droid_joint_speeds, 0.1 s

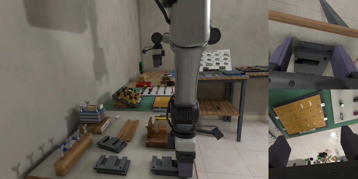R joints -42 9 1 139 7 -97 6, 143 -260 253, 0 0 -100, 1 -100 0, 94. L joints -27 55 -64 87 -10 -28 92, -48 402 21, 0 0 -100, -13 99 0, 73. Torso joints 656. Base. Camera -59 857 379, 32 -92 -25, -95 -31 -7

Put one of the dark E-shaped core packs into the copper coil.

[0.00, 0.00, 0.00, 0.00, 0.00, 0.00, 0.00, 0.00, 0.00, 0.00, 0.00, -0.01, 0.01, 0.01, 0.00, 0.65, 0.000, 0.000, 0.000, 0.00]
